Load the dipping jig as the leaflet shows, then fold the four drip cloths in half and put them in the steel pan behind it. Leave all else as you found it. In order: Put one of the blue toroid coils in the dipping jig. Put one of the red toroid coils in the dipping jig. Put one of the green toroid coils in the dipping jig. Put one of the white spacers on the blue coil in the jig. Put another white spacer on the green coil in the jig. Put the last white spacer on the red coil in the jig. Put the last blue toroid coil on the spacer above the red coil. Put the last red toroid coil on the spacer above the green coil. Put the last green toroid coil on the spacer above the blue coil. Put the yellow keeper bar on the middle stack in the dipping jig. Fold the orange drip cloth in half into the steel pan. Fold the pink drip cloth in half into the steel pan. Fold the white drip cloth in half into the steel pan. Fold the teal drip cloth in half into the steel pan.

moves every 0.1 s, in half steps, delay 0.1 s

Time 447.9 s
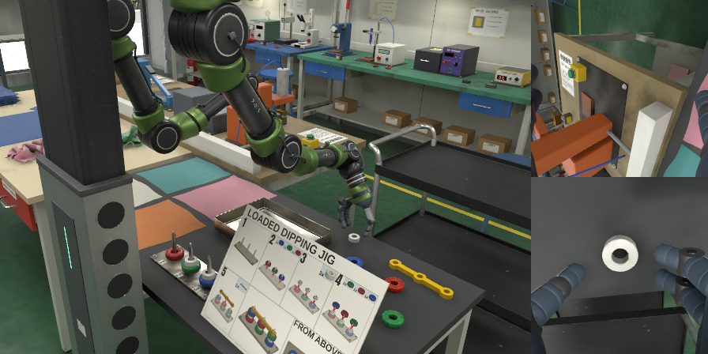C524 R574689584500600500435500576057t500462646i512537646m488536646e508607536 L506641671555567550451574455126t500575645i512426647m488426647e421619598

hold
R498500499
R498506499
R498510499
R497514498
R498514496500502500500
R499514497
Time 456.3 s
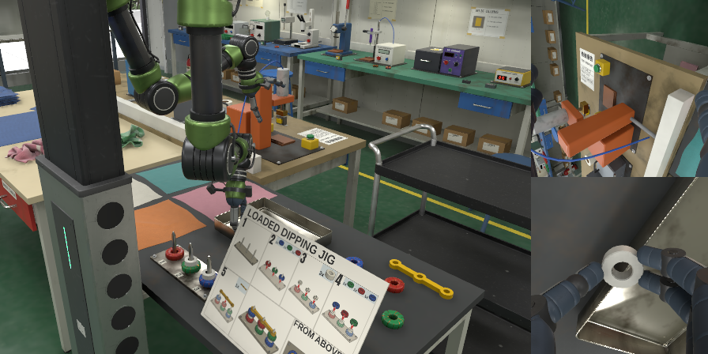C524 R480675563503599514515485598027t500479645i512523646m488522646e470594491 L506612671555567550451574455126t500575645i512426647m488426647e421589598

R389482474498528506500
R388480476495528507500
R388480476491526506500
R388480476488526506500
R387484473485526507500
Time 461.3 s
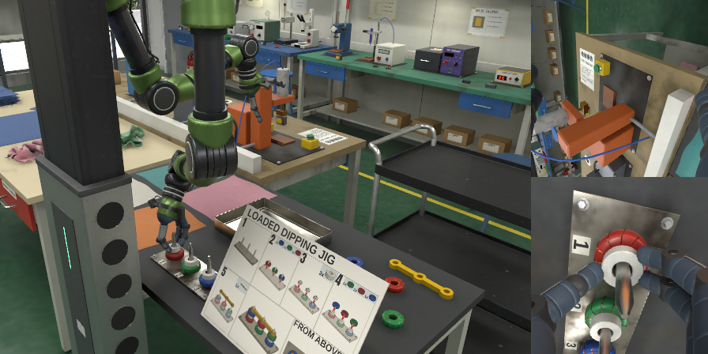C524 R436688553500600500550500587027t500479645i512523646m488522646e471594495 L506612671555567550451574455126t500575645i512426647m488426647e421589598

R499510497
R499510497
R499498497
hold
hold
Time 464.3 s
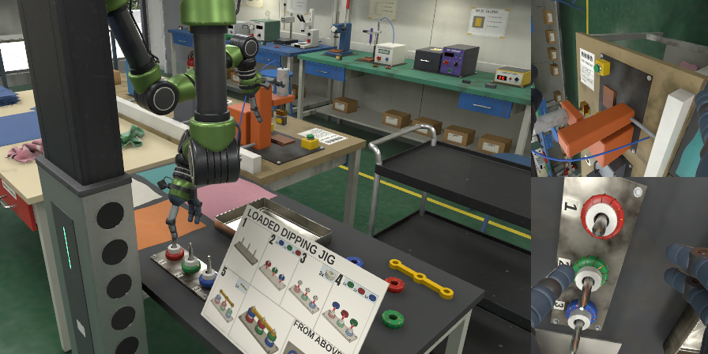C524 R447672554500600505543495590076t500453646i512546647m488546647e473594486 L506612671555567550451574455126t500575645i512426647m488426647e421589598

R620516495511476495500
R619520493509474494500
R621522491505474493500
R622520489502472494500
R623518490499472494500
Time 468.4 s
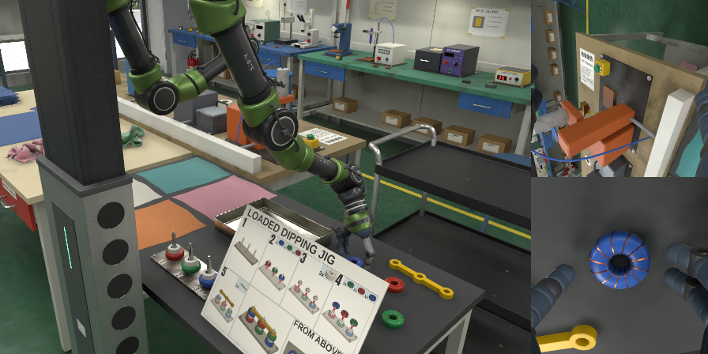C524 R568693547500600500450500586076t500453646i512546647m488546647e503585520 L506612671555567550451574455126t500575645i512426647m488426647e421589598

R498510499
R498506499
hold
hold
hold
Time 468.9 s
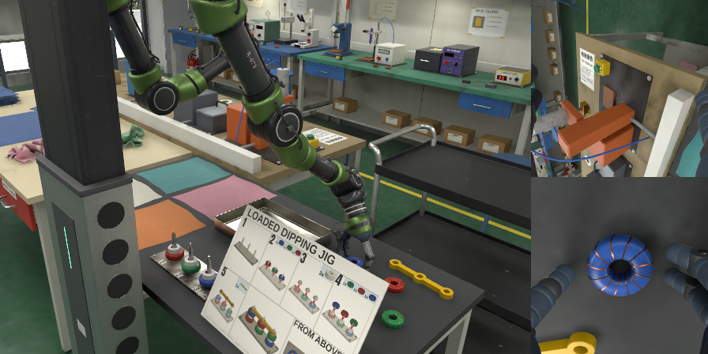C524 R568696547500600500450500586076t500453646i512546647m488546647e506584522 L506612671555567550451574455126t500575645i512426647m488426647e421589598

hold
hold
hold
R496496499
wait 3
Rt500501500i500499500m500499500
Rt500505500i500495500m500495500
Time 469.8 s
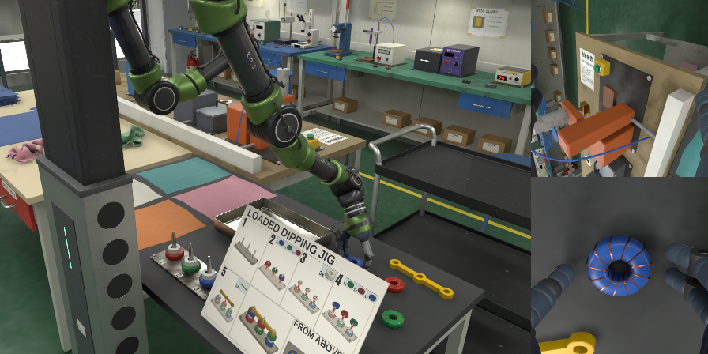C524 R567695547500600500450500586076t500453646i512546647m488546647e505584522 L506611671555567550451574455126t500575645i512426647m488426647e421589598

hold
Rt500505500i500495500m500495500
Rt500505500i500495500m500495500
Rt500505500i500495500m500495500
Rt500505500i500495500m500495500
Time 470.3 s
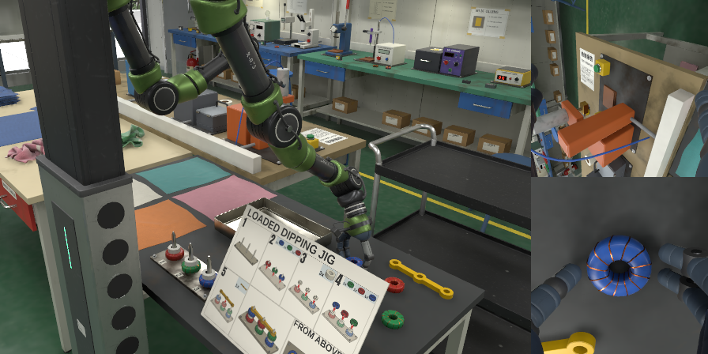C524 R567696547500600500450500586063t500459646i512540647m488540647e505584522 L506612671555567550451574455126t500575645i512426647m488426647e421589598

Rt500505500i500495500m500495500
Rt500505500i500495500m500495500
Rt500505500i500495500m500495500
Rt500500499i500495500m500495500
R498498499t500499500i500495500m500495500
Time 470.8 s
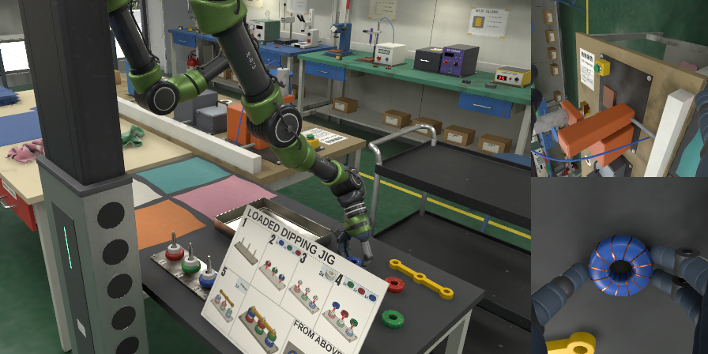C524 R567696547500600500450500586051t500465646i512533647m488533647e505584522 L506612671555567550451574455126t500575645i512426647m488426647e421589598

Rt500504499i500498499m500497499
Rt500511498i500496499m500495499
Rt500517496i500493498m500492498
Rt500515497i500491498m500491498
Ri500490498m500490498
Rm500489498
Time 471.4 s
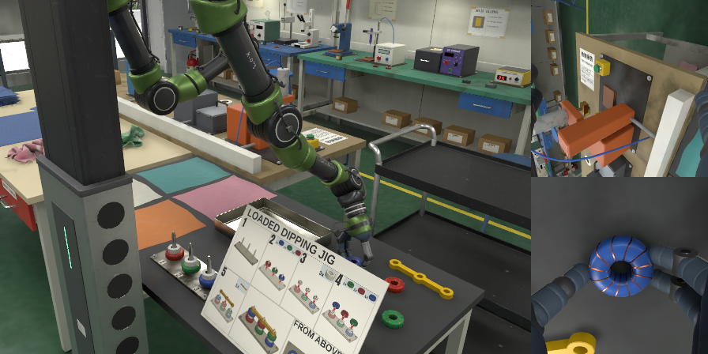C524 R567696547500600500450500586048t500467645i512532646m488532647e505584522 L506612671555567550451574455126t500575645i512426647m488426647e421589598

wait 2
R498478499
R496458499
R477434501500506500500
R454422503498512499500
R429420504500520500500
R412428505502524501500
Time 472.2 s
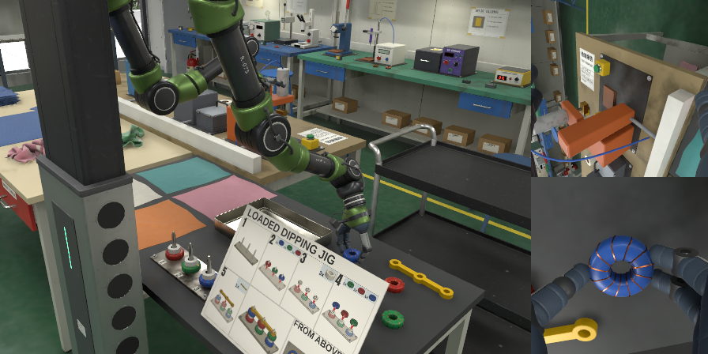C524 R565687547500600500452500588047t500467645i512532646m488532647e497589516 L506612671555567550451574455126t500575645i512426647m488426647e421589598

R399442506503526502500
R393456507503528502500
R389470506503528502500
R389480506503528502500
R386490506504528501500
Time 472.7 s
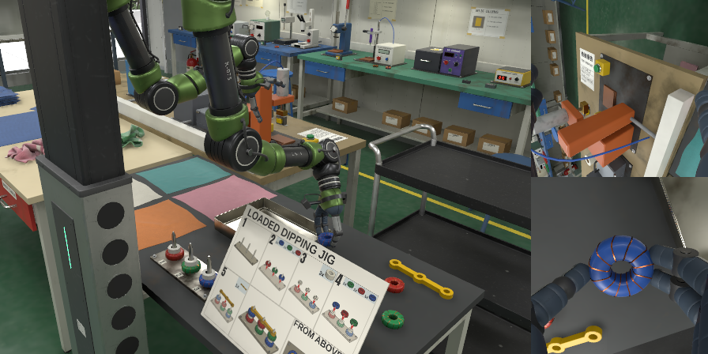C524 R545676548500600502469498595047t500467645i512532646m488532647e481593506 L506612671555567550451574455126t500575645i512426647m488426647e421589598

R386498506504528501500
R385504505506528499500
R385508505507526500500
R385508505507526500500
R385508505509524501500
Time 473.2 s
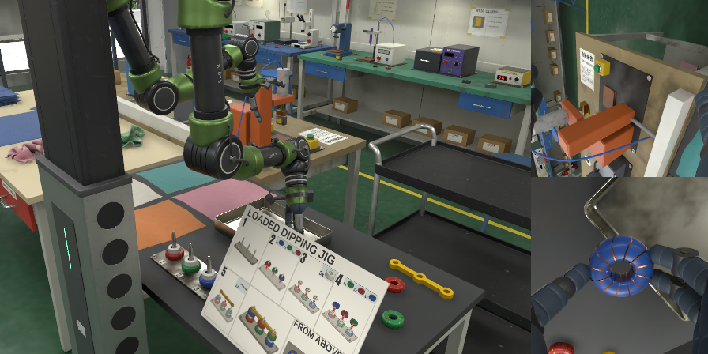C524 R521675550501600505488495599047t500467645i512532646m488532647e471594496 L506612671555567550451574455126t500575645i512426647m488426647e421589598

R384506503509524501500
R382506501509526501500
R382502501508526503500
R384498503508526503500
R386494504507526505500
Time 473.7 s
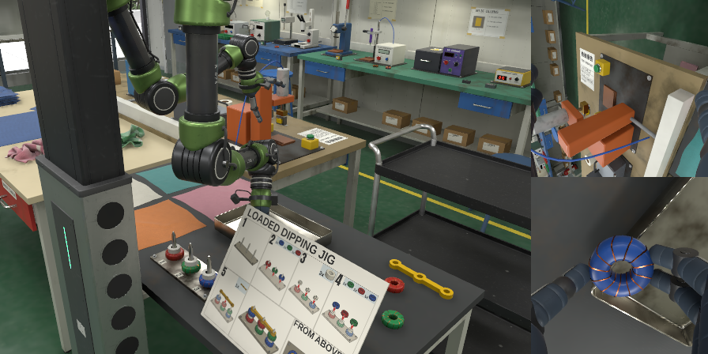C524 R498676551503599510506490599047t500467645i512532646m488532647e467594486 L506612671555567550451574455126t500575645i512426647m488426647e421589598

R386490504507528505500
R385486505504528505500
R386484506501528506500
R386482506498526506500
R385480505497526505500
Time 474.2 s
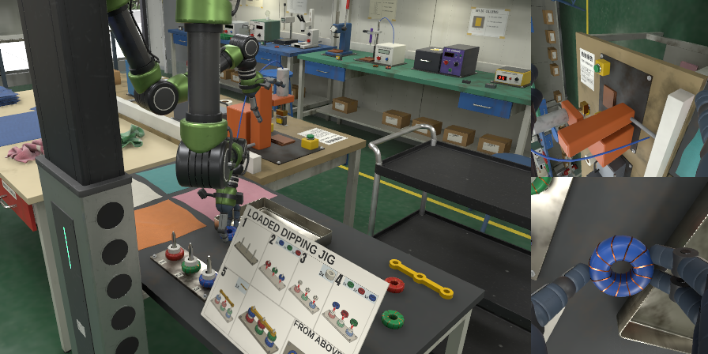C524 R474674552503599513525487596047t500467645i512532646m488532647e469593479 L506611671555567550451574455126t500575645i512426647m488426647e421589598

R383480504494524505500
R382480506491524506500
R385484505488522506500
R387488505485522507500
R403492503487518505500
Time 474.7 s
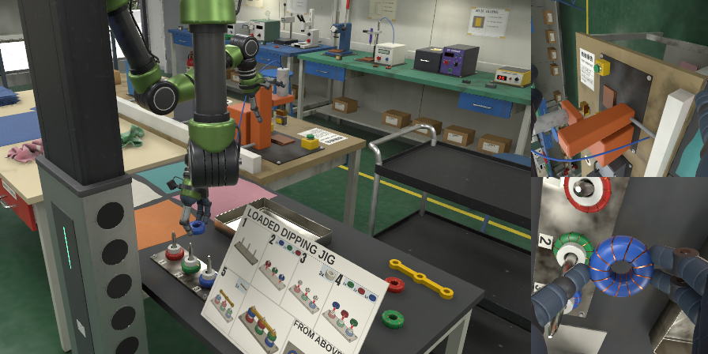C524 R451670553502600507541492591047t500467645i512532646m488532647e474594482 L506612671555567550451574455126t500575645i512426647m488426647e421589598

R423494505488514504500
R452496503
hold
R491500499499502502500
hold
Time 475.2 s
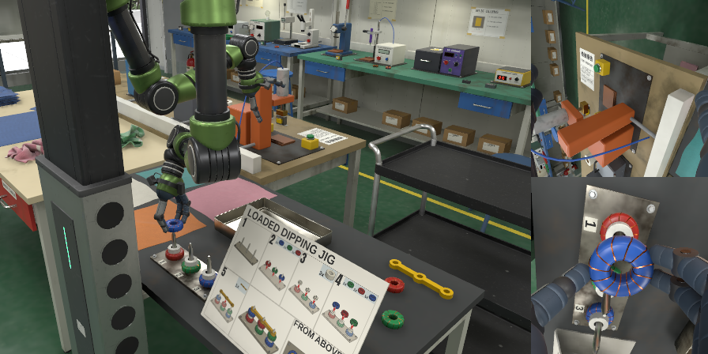C524 R436669553501600500549500587047t500467645i512532646m488532647e473594490 L506612671555567550451574455126t500575645i512426647m488426647e421589598

R498500499
hold
hold
hold
R500500500
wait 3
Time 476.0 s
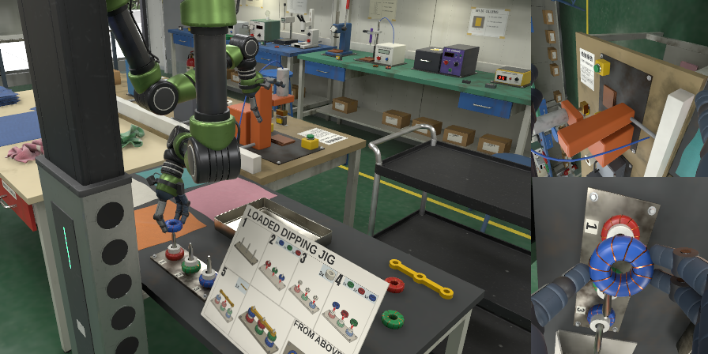C524 R436670554500600499550500587047t500467645i512532646m488532647e473594490 L506612671555567550451574455126t500575645i512426647m488426647e421589598

hold
R499504497
R499508497
R499512497502500501500
R498514499
R498514499
R498514499
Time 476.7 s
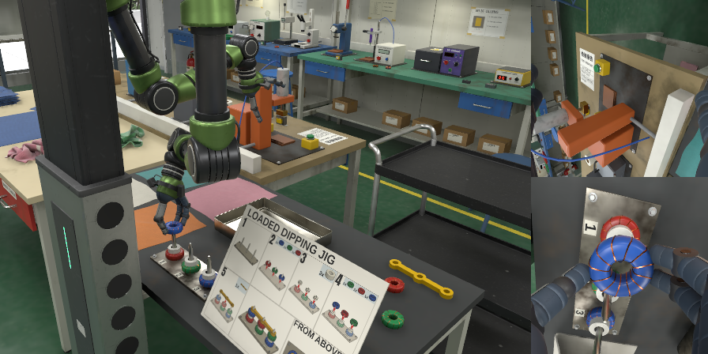C524 R436672553500600500550500587047t500467645i512532646m488532647e473594490 L506612671555567550451574455126t500575645i512426647m488426647e421589598

R499514497
R499514497
R499514497
R498512499
R498512499
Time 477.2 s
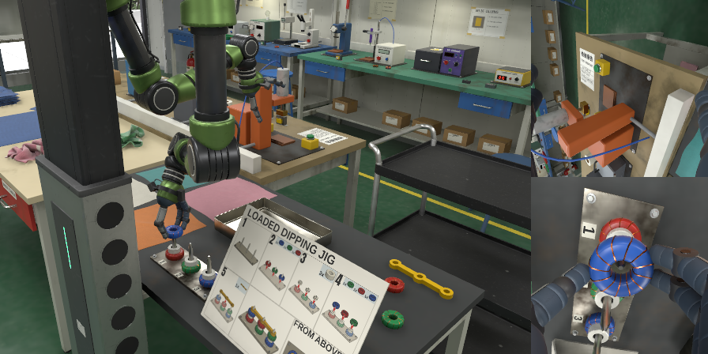C524 R436675553500600500550500587047t500467645i512532646m488532647e473594491 L506612671555567550451574455126t500575645i512426647m488426647e421589598

R498512499
R499514497t500512498i500489498m500488497
R498514499
R498514499
R498514499
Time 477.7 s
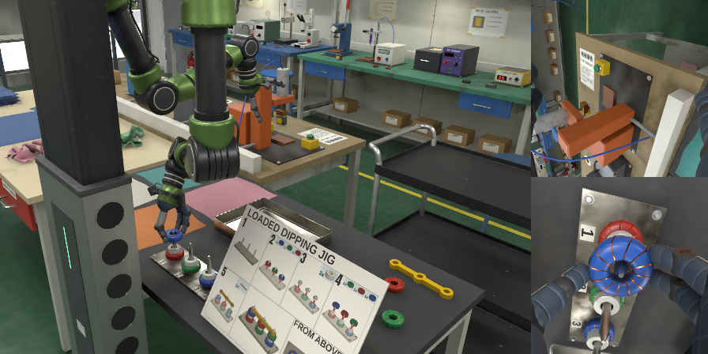C524 R436678553500600500550500587047t500467645i512532646m488531646e472594492 L506612671555567550451574455126t500575645i512426647m488426647e421589598

R499514497
R498512499
R499514497
R498514499
R499514497
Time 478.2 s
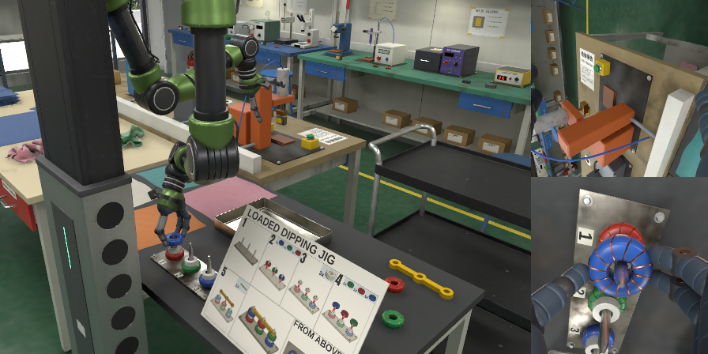C524 R436681553500600500550500587047t500467645i512531646m488531646e472594493 L506612671555567550451574455126t500575645i512426647m488426647e421589598

R499512497
R499512497
R500512500
R500512500
R498510499
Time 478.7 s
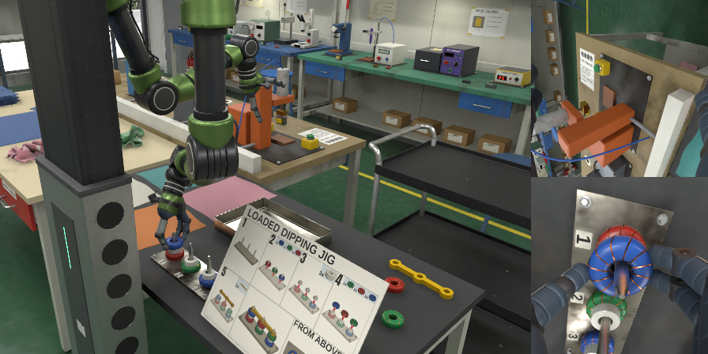C524 R436684553500600500550500587047t500467645i512531646m488531646e472594494 L506612671555567550451574455126t500575645i512426647m488426647e421589598

R498510499
R499498497
hold
hold
hold
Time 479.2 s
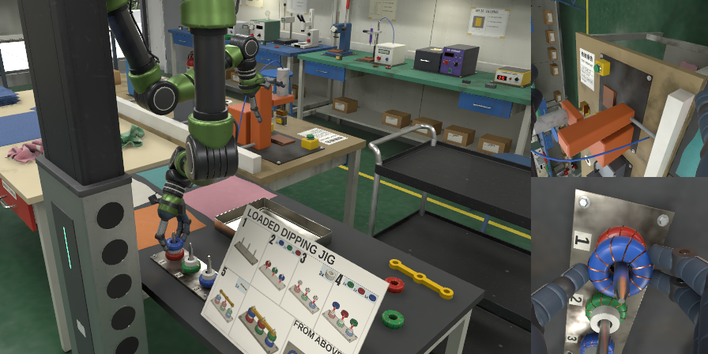C524 R436685553500600500550500587047t500467645i512531646m488531646e471594494 L506612671555567550451574455126t500575645i512426647m488426647e421589598

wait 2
R498500499t500507499i500495499m500494499
Rt500501500i500499500m500499500
Rt500499500i500501500m500501500
Rt500497500i500503500m500503500
Rt500497500i500504500m500504500
Rt500493500i500508500m500508500
Rt500489500i500512500m500512500
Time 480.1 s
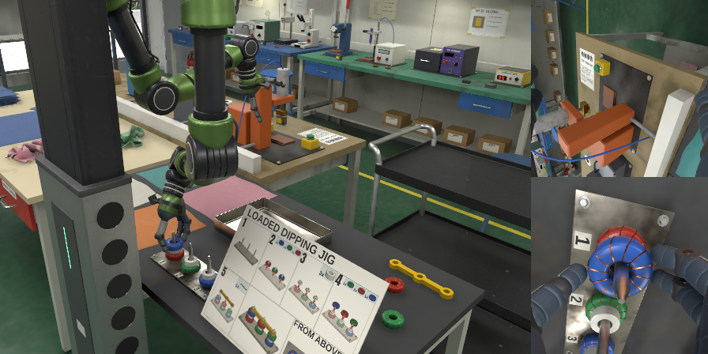C524 R436685553500600500550500587055t500463645i512534646m488535646e471594494 L506612671555567550451574455126t500575645i512426647m488426647e421589598

hold
Ri500507500
hold
hold
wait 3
R499478497
